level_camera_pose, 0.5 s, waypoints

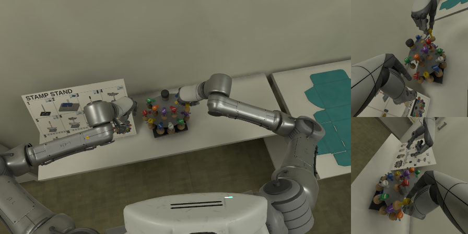R 50 933 524, 3 97 24, -100 0 10, 7, tips 16 33 134, 17 64 135, 7 49 68, -11 47 60. L -183 928 456, 0 100 0, -51 0 -86, 17, tips 15 -28 134, 16 -74 136, 7 -47 80, -11 -44 71. Base. Camera 1144, 0 90 44, 100 0 0
R513733381503597524400500510007t500500500i500500500m500500500r500500500 L454732364500600500449500414017t500500500i500500500m500500500r500500500 B500500500

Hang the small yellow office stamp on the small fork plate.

R507733384503597524400500510000t501510498i501492498m500499500 L454732364500600500449500414016t500501500m500500501
